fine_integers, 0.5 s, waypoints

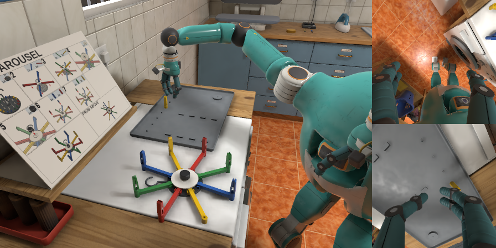R 342 -629 105, 0 -1 -100, 12 -99 1, 23, tips 0 -21 145, 12 19 146, -12 19 147. L 346 136 206, 0 0 -100, 0 -100 0, 126, tips 0 75 145, 12 -74 147, -12 -74 147. Base. Camera 807 272 589, -43 -73 -54, -86 51 -1
34178,-62900,10498,31297,1908,-20,2273,0,-2063,14528,1151,1927,14646,-1151,1914,14653,34606,13581,20640,31400,16,10,12610,0,7515,14544,1152,-7407,14654,-1151,-7407,14654,0,0,0

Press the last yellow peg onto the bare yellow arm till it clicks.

34001,-69456,8546,31238,3573,-170,2299,0,-2060,14525,1152,1919,14652,-1151,1860,14665,34603,13598,20620,31407,13,0,12610,0,7515,14544,1151,-7407,14654,-1152,-7407,14654,1,-4,-2
